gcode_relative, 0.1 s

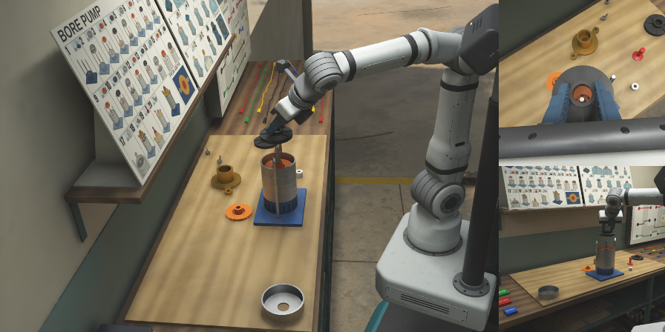R 423 236 260, 63 -10 -77, -16 -99 1, 32. Base. Camera -178 1280 871, 48 -71 -51, -86 -51 -9

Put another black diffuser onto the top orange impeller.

G91 G1 X-0.3 Y-0.2 Z-4.7 A0.2 B-0.1 C0.3 S0.1
